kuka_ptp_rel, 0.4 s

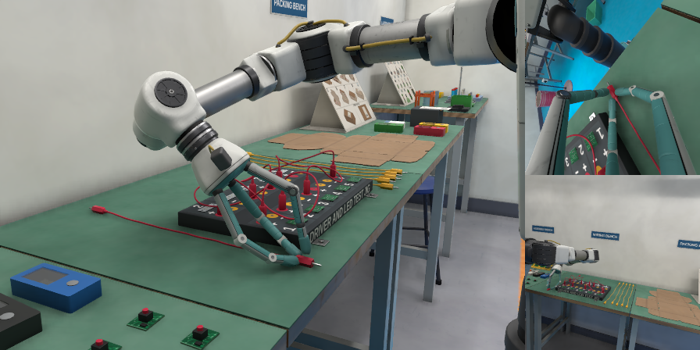R joints 93 21 -106 88 -57 97 -125, 342 -13 815, -69 -12 -72, 71 13 -70, 13, tips 0 -14 197, 11 6 197, -11 6 198. Torso joints 253. Base. Camera 96 605 1102, 43 -87 -25, -90 -44 1

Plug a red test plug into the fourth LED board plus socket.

PTP_REL {A1 0.23, A2 -0.06, A3 -1.14, A4 -0.03, A5 0.26, A6 -0.94, A7 -0.49}
GRIP(17.4)
SET_thumb({thumb_x 0.0, thumb_y 2.0, thumb_z 1.8})
SET_index({index_x 3.6, index_y 1.8, index_z 1.9})
SET_middle({middle_x -2.6, middle_y 0.9, middle_z 1.9})
